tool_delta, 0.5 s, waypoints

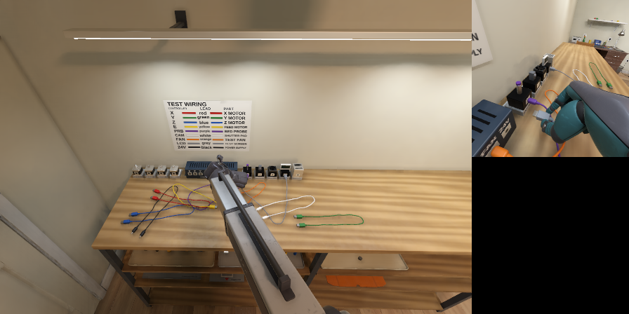R 22 791 768, 3 86 50, 100 0 -5, 0, tips 16 35 122, 16 61 122, 7 33 71, -8 29 65, -17 31 57. Base. Camera 1704, 0 64 77, 100 0 0

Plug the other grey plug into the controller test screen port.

R506403512501500500500t502511496i501488497m500500500r500500499l500500500 B500500500
